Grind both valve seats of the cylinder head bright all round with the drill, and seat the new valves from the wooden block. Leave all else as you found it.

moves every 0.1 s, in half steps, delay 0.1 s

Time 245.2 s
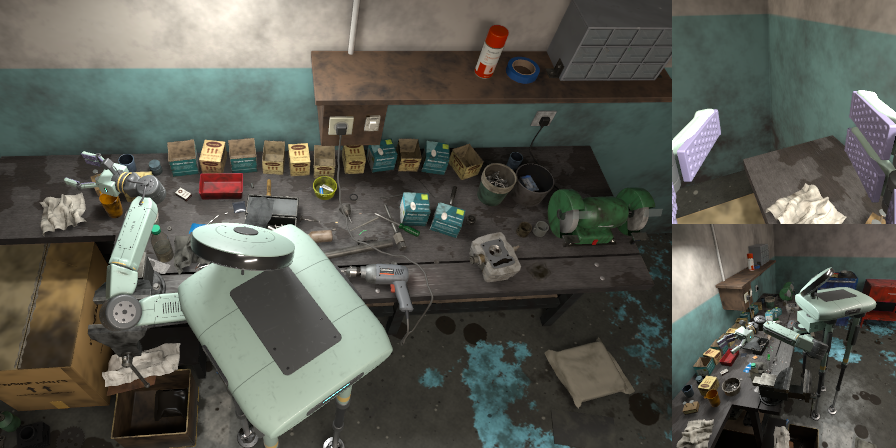C556 R324826508405507531531500595085e375845402

hold
hold
hold
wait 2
R498502502
R492516515499502496500
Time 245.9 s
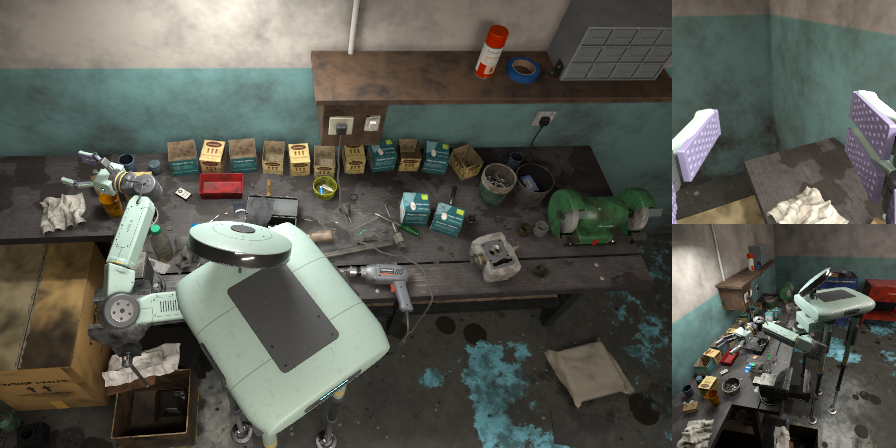C556 R323826508405507531531500595085e373845403

R480542540496506487500e488502525
R468572568491510478500e482502544
R460604595488512472500e477500563
R457632613484514467500e474502581
R457658627483516463500e474506595
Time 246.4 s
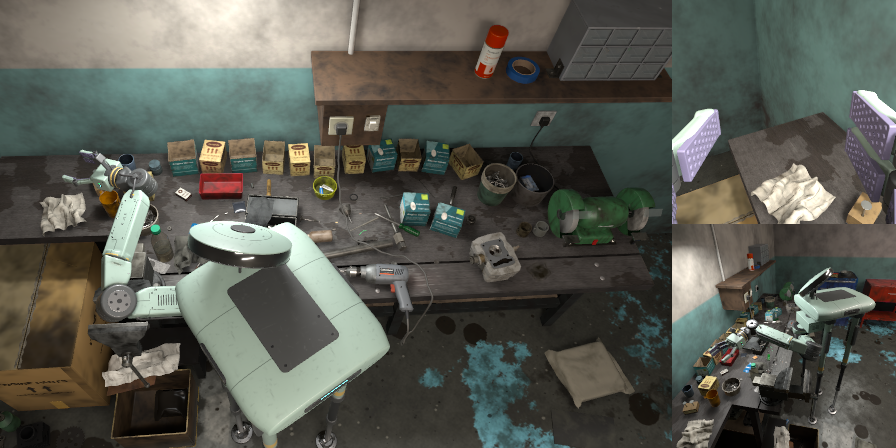C556 R315842523410524536537501593085e368846416

R463670628483516463500e477508604
R473668619485514465500e485508605
R480662610486510468500e491508608
R484642595490508474500e498508601
R486622581491506478500e505506594
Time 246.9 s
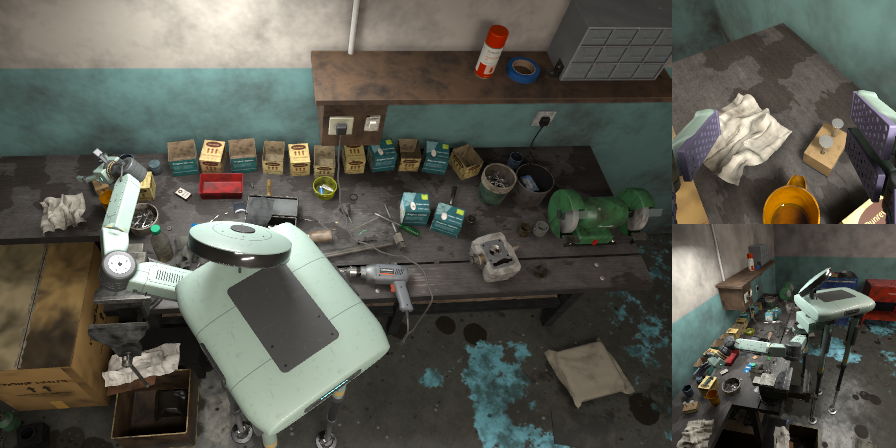C556 R308880551424552539546501589085e364848437

R487594563494504485500e509504578
R489564547495504491500e510502560
R491542533e508502542
R495522518500502498500e505500523
R499508506500500498500
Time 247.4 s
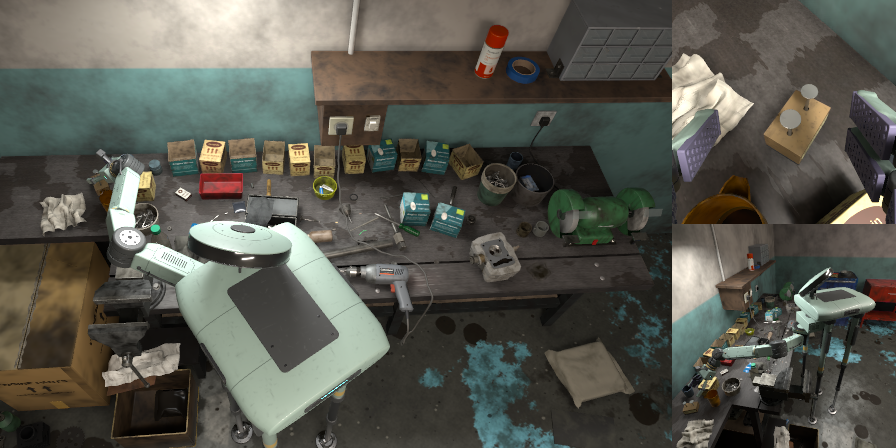C556 R304903567432562538549501587085e366849457

hold
hold
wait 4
R500500498
hold
hold
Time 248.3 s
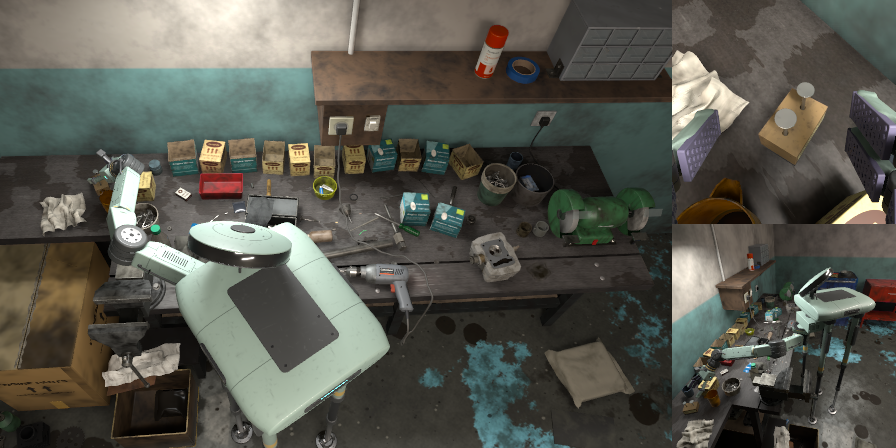C556 R304903567432563538549500587085e366849457

hold
R498504502500500500460
R495508503500498498460e493520503
R491518507499496496460e488536510
R488526510497494495460e491538519
R484534514497494495464
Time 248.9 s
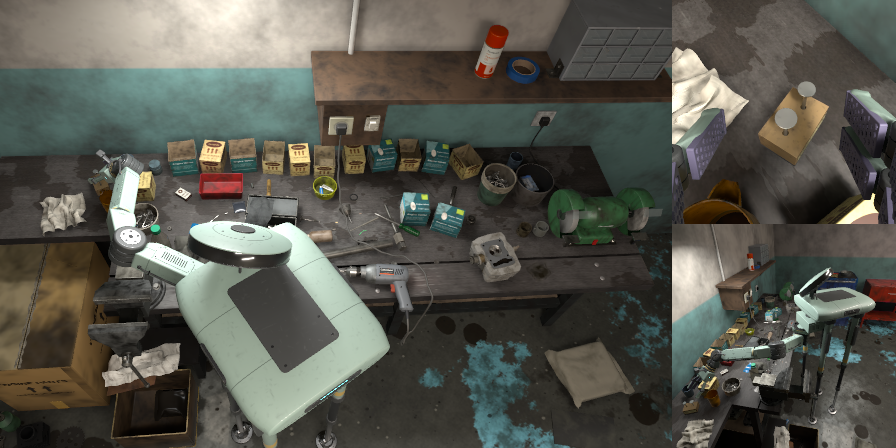C556 R303905568433565537548500588070e365854459

R484538516497492495500
R482536514499492496500
R484532512499494496500
R483526508
R485522508
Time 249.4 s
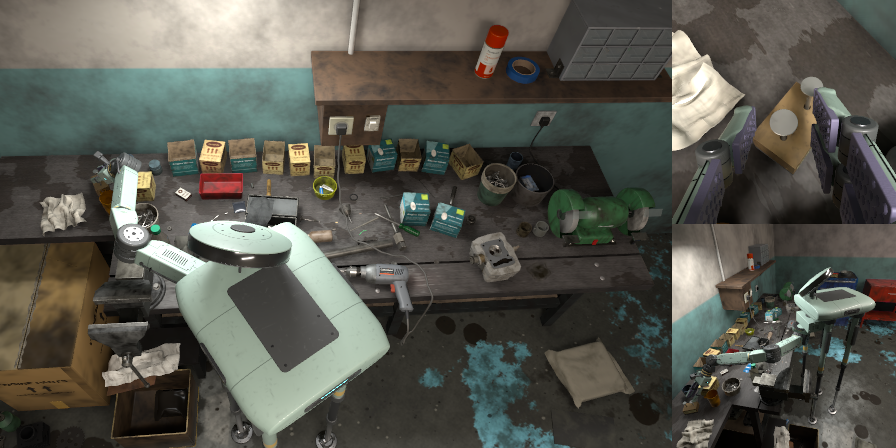C556 R299913571433568531543500590038e365860466

R487516506500500500500
R489514506
R493508505
R496506501
R498502500
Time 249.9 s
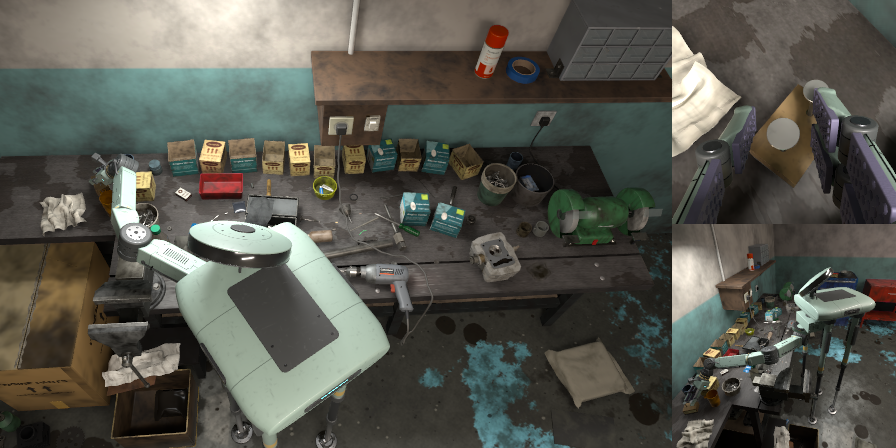C556 R296918573434568531542500591038e365864469

hold
hold
hold
R500500500500500500480
hold
hold
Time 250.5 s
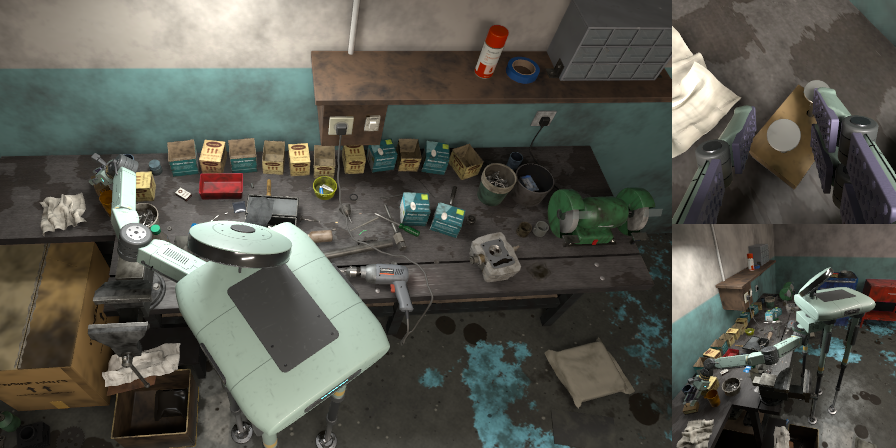C556 R296918573434568531542500591038e365864469

hold
hold
R500500500500500500495
hold
hold
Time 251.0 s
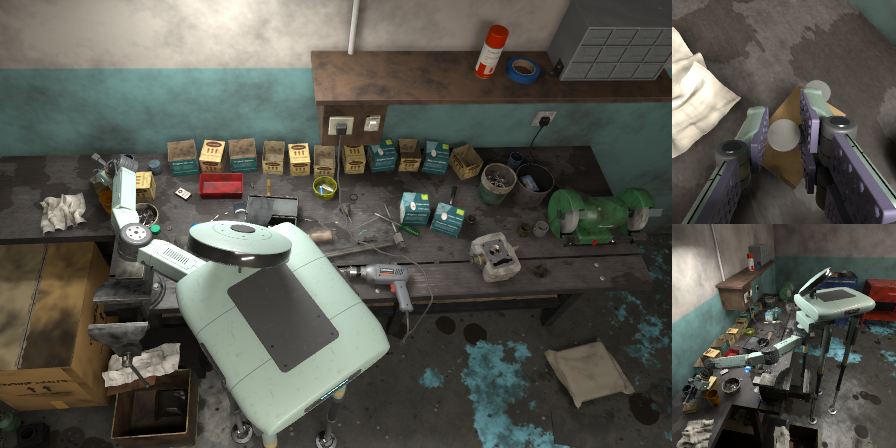C556 R296918573434568531542500591020e365864469

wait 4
R500496500
R500492500
R500482500
R500470500
R500458500
R502448498
